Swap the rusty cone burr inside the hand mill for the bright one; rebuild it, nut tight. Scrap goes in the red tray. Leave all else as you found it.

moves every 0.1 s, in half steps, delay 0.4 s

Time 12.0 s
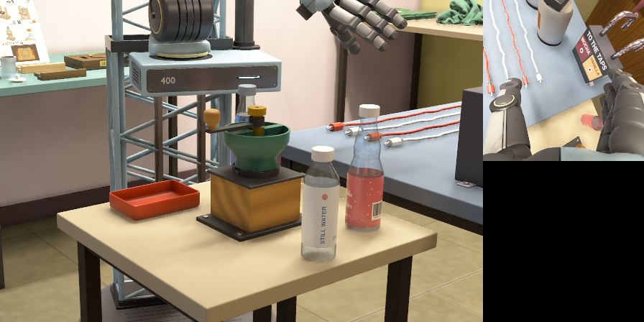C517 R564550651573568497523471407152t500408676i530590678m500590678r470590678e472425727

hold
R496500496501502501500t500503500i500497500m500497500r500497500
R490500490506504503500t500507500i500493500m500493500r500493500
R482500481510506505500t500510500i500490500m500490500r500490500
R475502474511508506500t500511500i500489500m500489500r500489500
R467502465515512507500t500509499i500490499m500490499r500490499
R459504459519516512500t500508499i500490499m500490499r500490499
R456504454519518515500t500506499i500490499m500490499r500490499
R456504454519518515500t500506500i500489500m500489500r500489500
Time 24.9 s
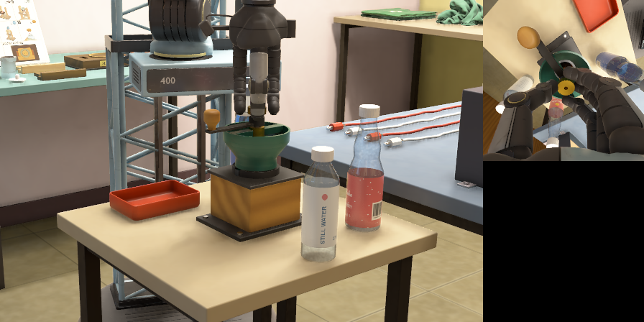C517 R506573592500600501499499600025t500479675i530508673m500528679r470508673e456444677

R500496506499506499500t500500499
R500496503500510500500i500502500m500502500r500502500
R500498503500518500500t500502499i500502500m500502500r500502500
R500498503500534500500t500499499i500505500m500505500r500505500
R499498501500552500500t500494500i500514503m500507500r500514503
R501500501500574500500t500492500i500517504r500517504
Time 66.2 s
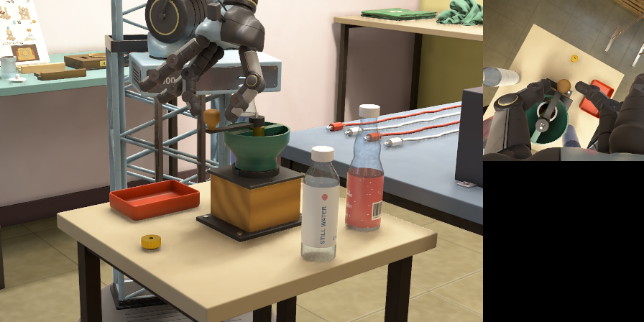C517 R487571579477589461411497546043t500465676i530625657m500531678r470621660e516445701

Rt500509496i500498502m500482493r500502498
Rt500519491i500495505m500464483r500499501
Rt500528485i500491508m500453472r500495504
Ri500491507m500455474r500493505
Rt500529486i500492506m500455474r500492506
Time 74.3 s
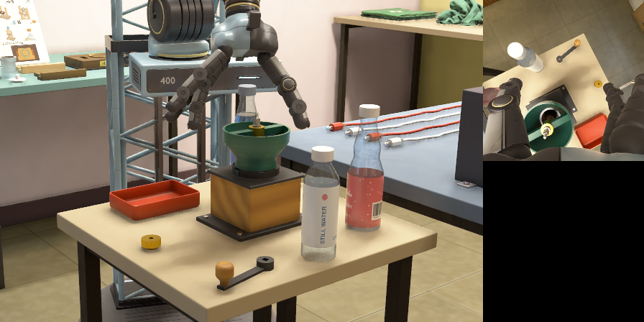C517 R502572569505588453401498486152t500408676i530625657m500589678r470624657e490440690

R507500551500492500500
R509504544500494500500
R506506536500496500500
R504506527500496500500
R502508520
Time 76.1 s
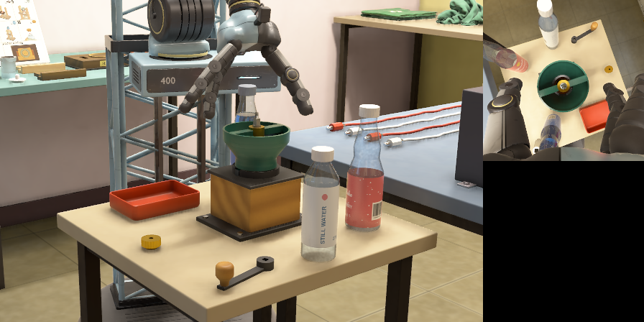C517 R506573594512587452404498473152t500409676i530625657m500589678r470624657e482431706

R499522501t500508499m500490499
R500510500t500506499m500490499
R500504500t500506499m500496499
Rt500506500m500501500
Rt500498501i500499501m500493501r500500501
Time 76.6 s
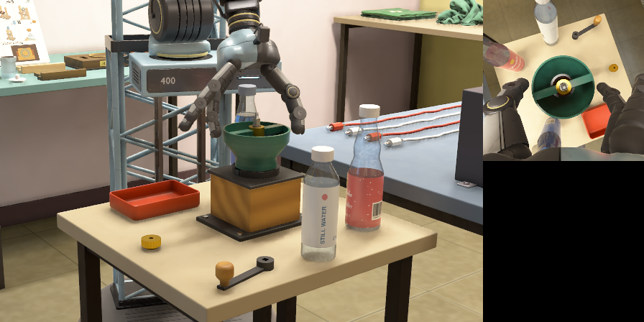C517 R506582594512587453404498473129t500423677i530625657m500575679r470624657e482433700

Rt500505502i500494505m500479501r500496504
Rt500514503i500493506m500466500r500493506
Rt500518502i500493506m500466499r500493506
Rt500522501i500492506m500465498r500492506
Ri500492506r500492506
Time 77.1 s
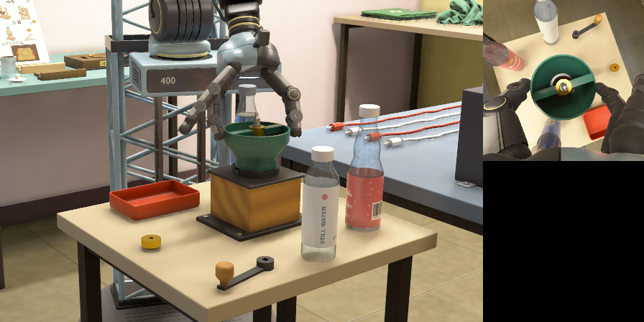C517 R505583594512587452404498473119t500427676i530624657m500569678r470625657e482434699

Ri500492506r500492506
Ri500492505m500465498r500492505
Ri500492505r500492505
R501496501t500520501i500493504m500466498r500492505
R501482501t500519501i500493504r500492505
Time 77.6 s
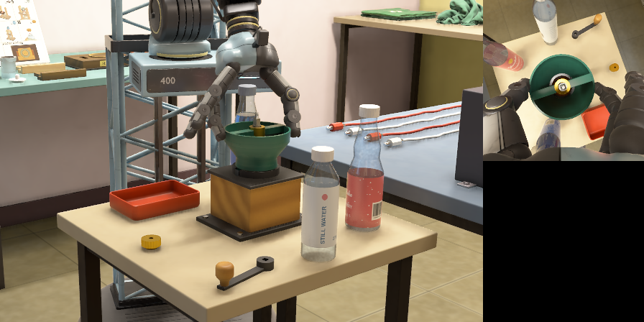C517 R505583594512587452404498473114t500428677i530613666m500565678r470614666e481434698

R503464500i500494503m500467498r500493504
R503444500
R503432500t500519501i500496502m500469498
R500424500i500496502r500498501
R500422500t500521501m500466498
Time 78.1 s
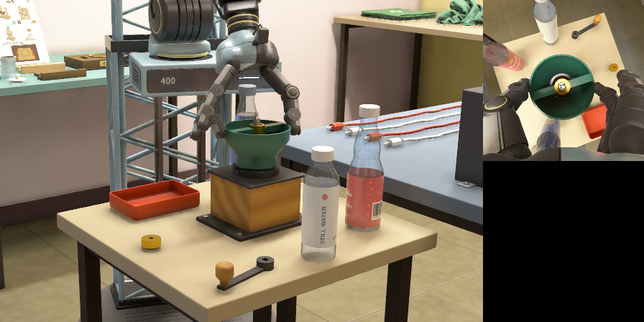C517 R505581594512587453404498473115t500428677i530602673m500565678r470602673e481433700

R500424500
R500428497t500522502i500498500m500466498r500499500
R493440484
R485456470i500499500r500499500
R473484443500504500500r500498501
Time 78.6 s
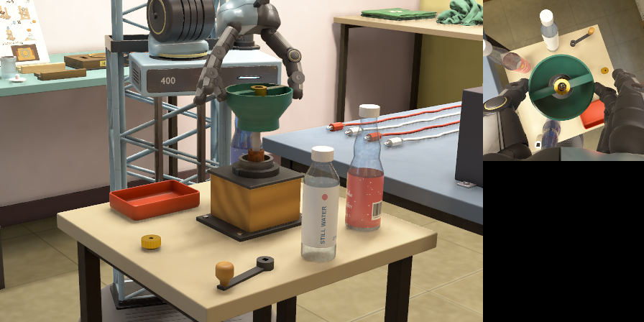C517 R506564594512587453404499473115t500427676i530596676m500565678r470598675e481429712

R465514423500506500500
R459542413500508500500e514530413
R459558413500508500500e508536404
R460568420499508499500
R465578425499508499500
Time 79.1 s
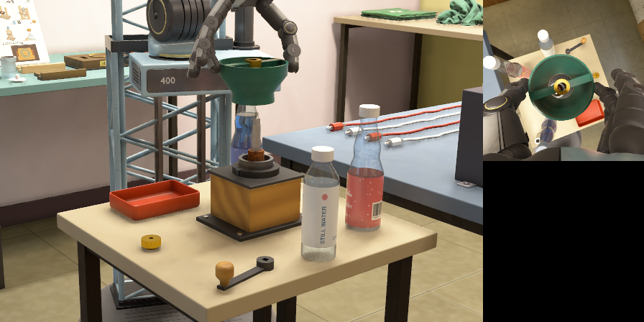C517 R502553586511587452403499475115t500427676i530595676m500564678r470596676e479428715

R468586431497508500500
R471590437497508500500
R475596447497508500500
R480602456499508499500
R485604467500506500500
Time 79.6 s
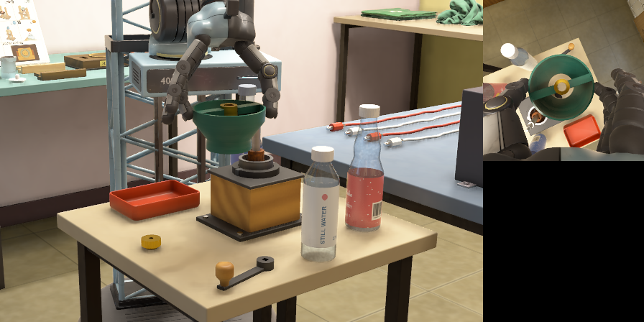C517 R492570564508588452402499481115t500427676i530595676m500564678r470595676e481437691

R488600476499506501500
R496586487497506500500
R499568496
R499546501
R499526501
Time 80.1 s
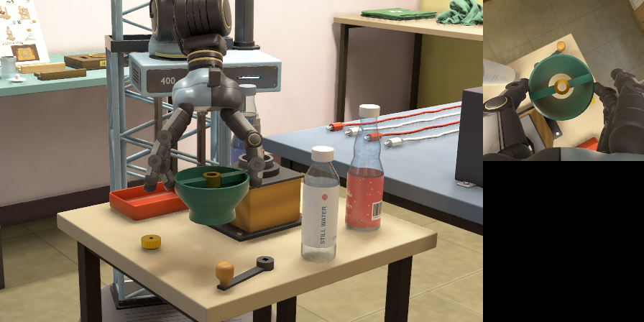C517 R486596552505588452401499487115t500427676i530595676m500564678r470595676e481452668

R501514501
R501508501
hold
hold
R500502500
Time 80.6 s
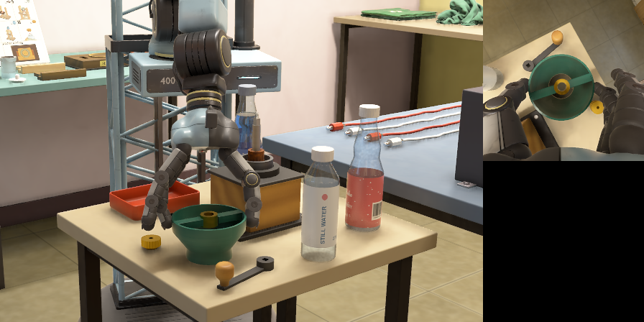C517 R485610550504587451401498490115t500427676i530595676m500564678r470595676e480461658

hold
Rt500517501m500475499
Rt500506501m500491501
Rt500499500m500500501
Rm500501500
R500500500
Rt500499501m500501500
Rt500497501m500502500
Rt500493501i500510495m500508500r500510495
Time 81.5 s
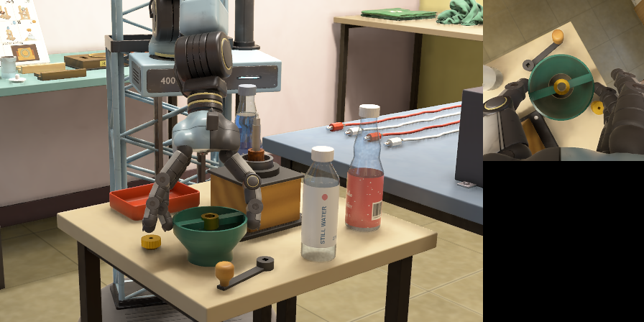C517 R485611550504587451401498490117t500425676i530595676m500565678r470595676e480461658

Rt500493500i500519489m500510500r500517491
Ri500520488r500521487
Rt500498499i500519487r500519487
Rt500501499i500513490r500513489
Ri500508494r500509493
Rt500502500i500505496
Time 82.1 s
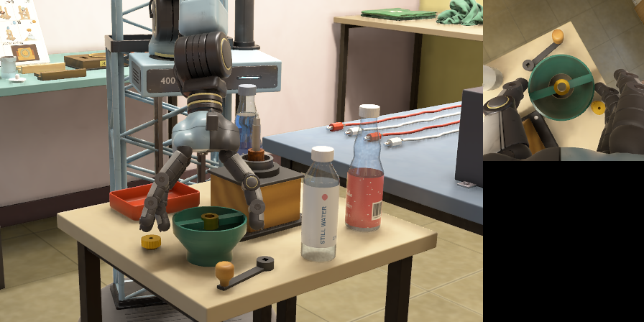C517 R485611550504587451401498490131t500418677i530603672m500573678r470603673e480461658

R500496500t500501500i500503498m500499500r500503497
R500480500t500503500m500495500r500501499
R500460503501500501500t500507500m500492500
R507440513507498502500t500510500m500489500
R515432527515496505500t500511500m500489500
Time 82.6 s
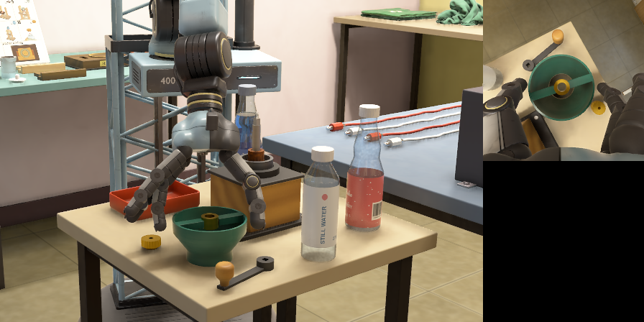C517 R485611550504587451401498490136t500418676i530623658m500577678r470624658e480461658

R524430546522494506500t500508500m500488500
R534436565527492508500t500507500m500489500
R539444576528490509500t500506500m500488500
R540452580531490509500t500508500m500489500e533474549
R543460583531490509500t500509500m500495500
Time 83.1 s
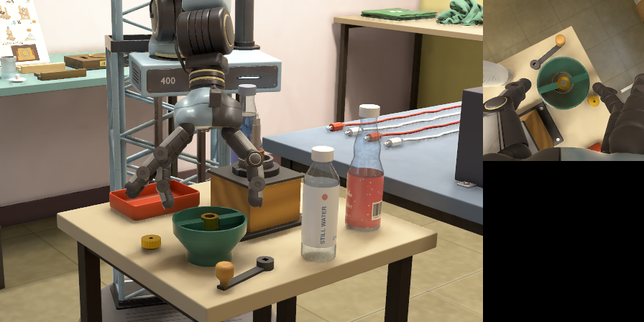C517 R486600553503589455401498488116t500427676i530625657m500566678r470625657e485456665

R544466585531490507500t500510500m500496500
R543474583530490505500t500510500
R539484579528492506500t500509500
R534496565521494505500t500501500m500494500r500499501
R528506550516496502500t500512499i500496503m500476496r500495505
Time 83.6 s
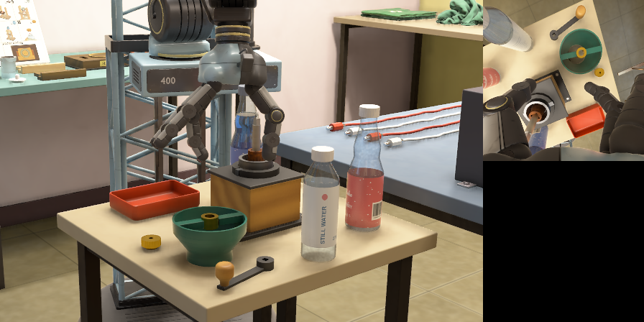C517 R496586573500598478402495479090t500437676i530625657m500550678r470625657e495448679

R515522530t500501500i500500499m500500499r500501500
R504534510t500503499i500501499m500502500r500501499
R500534500t500499500m500513502
R500524500
R499512501r500503497
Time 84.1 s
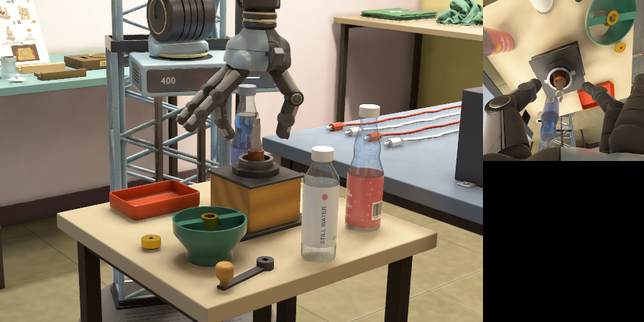C517 R506582591497600497404496472073t500446676i530624658m500543678r470624658e498445686

R500504500
hold
R500500500
hold
hold
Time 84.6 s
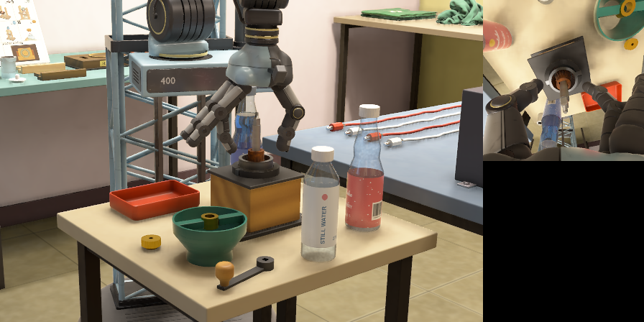C517 R506589593497600499404497472075t500449676i530625657m500548678r470622660e500447683

hold
R500508500
R500518500
R500522500
R500522500
R499518501
R499516501
hold
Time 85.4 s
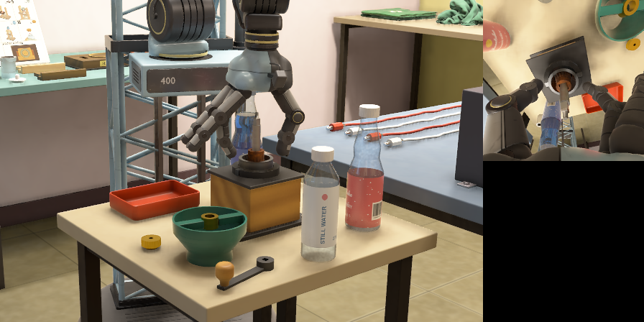C517 R506592593497600499404497472075t500449676i530625657m500548678r470622659e500448682

R500502500
hold
hold
Rt500502500m500498500r500502498
R500498500t500505500m500495500
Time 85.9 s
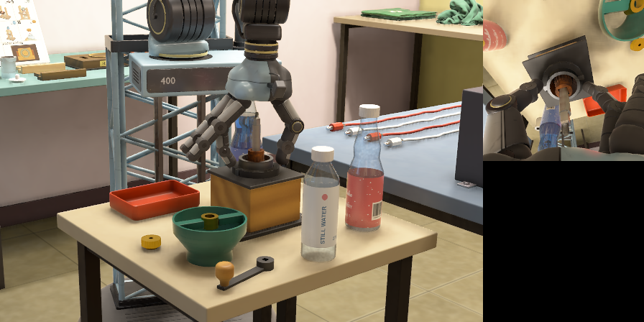C517 R506595593497600499404497472075t500449676i530625657m500548678r470622659e501450680

Rt500509500m500491500
Rt500511500m500490500r500503497
Rt500505500m500495500
Rt500505500m500500499
Rt500504499i500499501m500493498r500503497
Rt500511498i500493506m500481496r500500499
Rt500516497m500473494r500497503
Rt500514497i500493506m500478495r500495504
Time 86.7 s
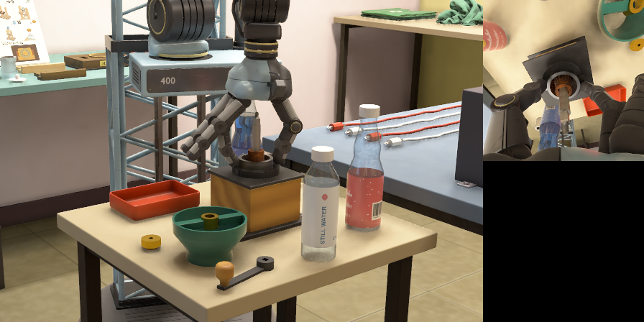C517 R506595593497600499404497472062t500458676i530625657m500543678r470621660e501449680

Rt500517496i500492506m500476494r500496503
Rt500518496i500492506m500475494r500496503
Ri500492506m500474493r500495504
Rt500519496i500492505m500472493r500494504
Ri500493505m500471492r500496503
Rt500520495i500494503m500470492
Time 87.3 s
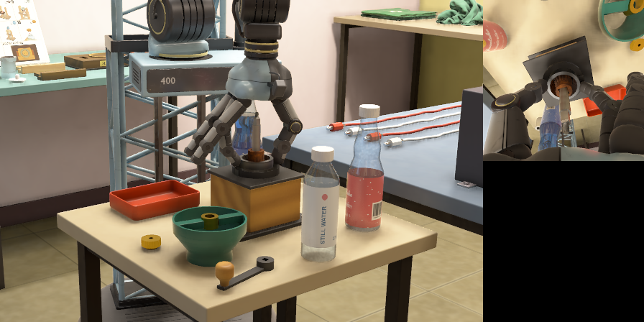C517 R506595593497600499404497472057t500459676i530615665m500539678r470614666e501449680

R500496500i500495503r500501499
R499480501
R499460501i500495502
R500438500i500496502r500497502
R500422497r500495503
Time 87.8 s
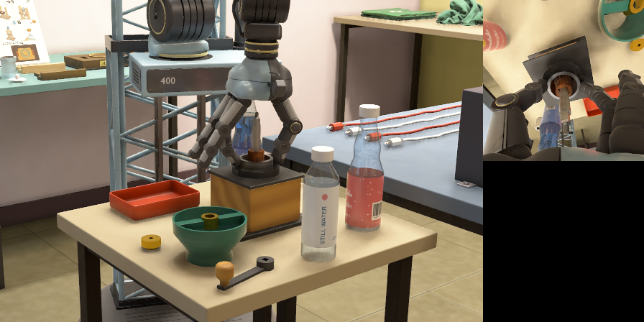C517 R506595593497600499404497472057t500459676i530604672m500539678r470608670e501449680

R499418499t500520495i500496502
R500418500i500497501r500498501
R500420500r500498501
R499422499i500498501
R486434494501500501500
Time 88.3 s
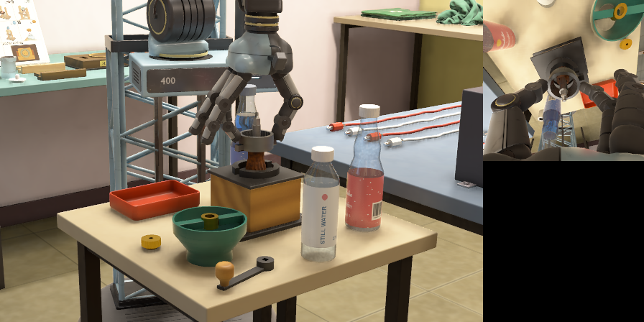C517 R506581593497600498404497472057t500459676i530599675m500539678r470605672e499445685

R471456489
R447486479500502500500r500498501
R426514471500506500500
R416540467500506500500
R417558465500506500500
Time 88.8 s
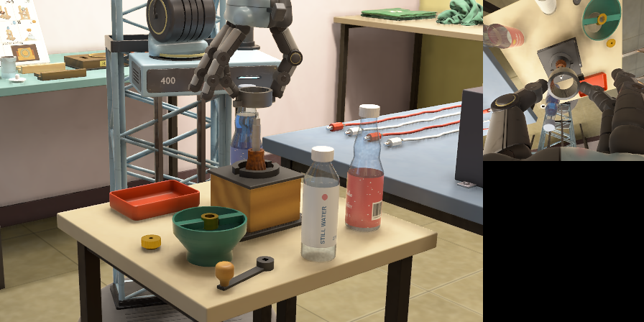C517 R504563592497600499404497472057t500459676i530595676m500539678r470602673e494439694

R422572470500508500500
R426580471500508500500
R434586474500508500500
R441590479500506500500
R451596483499506501500
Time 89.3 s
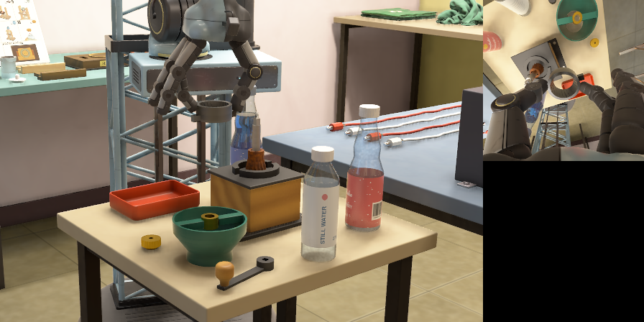C517 R485571584497600499403497477057t500459676i530595677m500539678r470601674e490442686

R458600485497508500500
R469600488497508500500
R476596492499506501500
R489582497500504500500
R496566498
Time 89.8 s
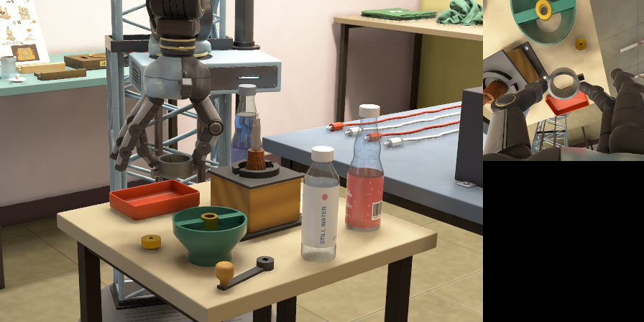C517 R469595578497600500402497483057t500459676i530595677m500539678r470601674e487453669

R499542501
R501524501
R501512501
R500508500
R499504499
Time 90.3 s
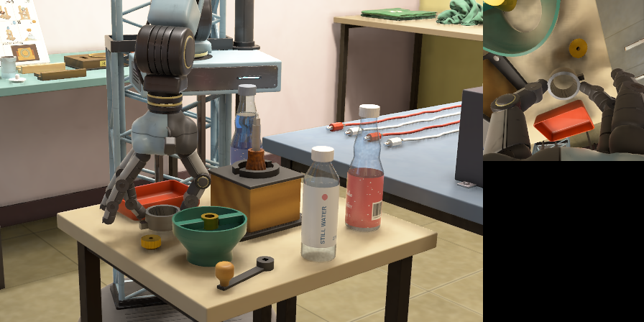C517 R465617577497600500401497487057t500459676i530595677m500539678r470601674e486465656

hold
hold
Rt500510498m500484497
Rt500499500m500499500
Rm500501500
hold
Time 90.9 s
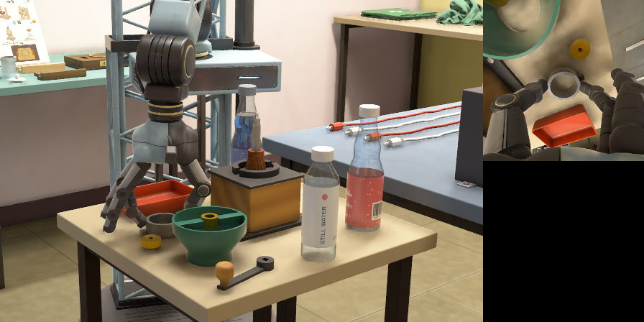C517 R465619577497600500401497487057t500460675i530595677m500539678r470601674e486467654

Rt500499500
Rm500501500
Rt500495500i500502499m500504500r500502499
Rt500491500i500515491m500508500r500512492
Ri500522487m500507500r500518488
R500498500t500495500i500523485m500503500r500518487
Ri500516488r500513490
Ri500509492r500508494
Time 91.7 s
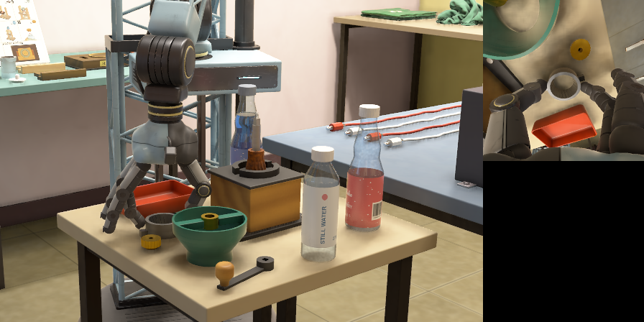C517 R465620577497600500401497487063t500457676i530595677m500543678r470601674e486467654

R500496500t500502500i500506495m500498500r500505496
R499480501t500505500m500495500
R501460501497500500500t500503500
R513436499494502500500t500515498i500496504m500478496r500498502
R527420496490502501500t500502500i500501500m500498500r500500499
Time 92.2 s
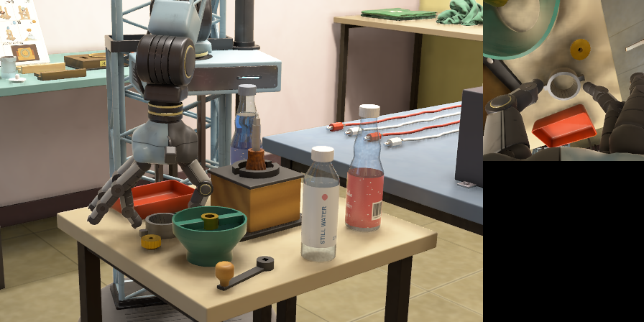C517 R465619577497600500401497487075t500450676i530621660m500548678r470622659e486467654

R551412493484502501500t500510499i500498502m500487498r500499501
R569414495482502501500t500496501i500501498m500509502r500502498
R583424501480502499500
R589432510480504499500i500503497
R590440528480504499500i500503497r500502498
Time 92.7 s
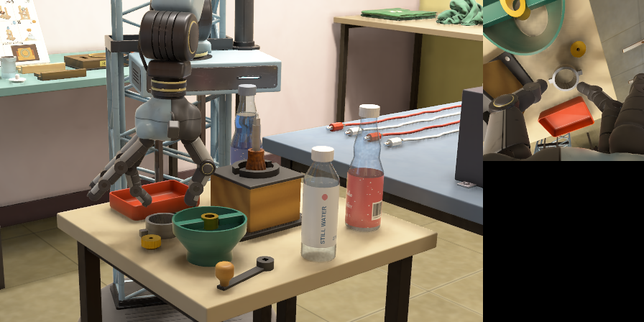C517 R468607576497600496401496488052t500459675i530623658m500534676r470623659e487459662

R589444542480502499500i500503497
R580454559480502499500i500503497
R569466567482502498500i500503497e505456586
R553484562487502498500i500503497e498468568
R537498551492502500500e504482545
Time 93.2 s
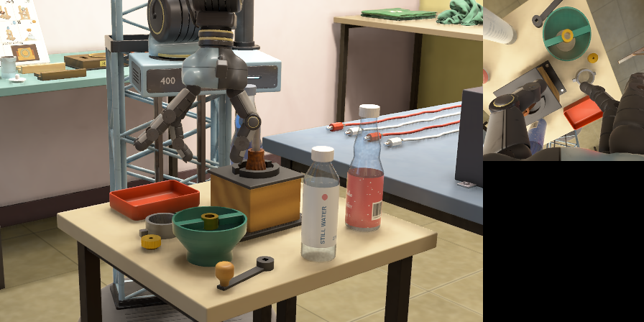C517 R489588578497598478400495492063t500456676i530621660m500542678r470622659e496447681

R520514527i500503497e509496519
R510518510i500507494e509502497
R500514500e505504490
R499506499e502502496
Re499500499
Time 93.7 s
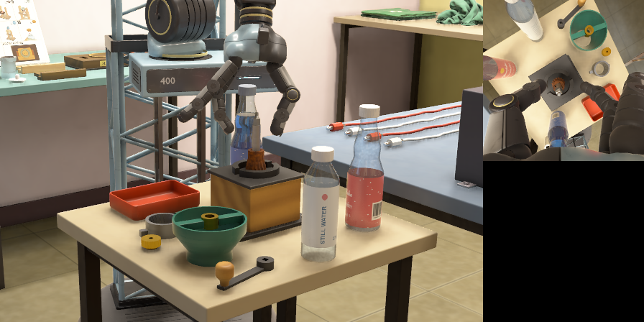C517 R505581592497593465400495494064t500455676i530618663m500543678r470623659e499437701

hold
hold
hold
hold
R500514500t500503500m500497500r500502498
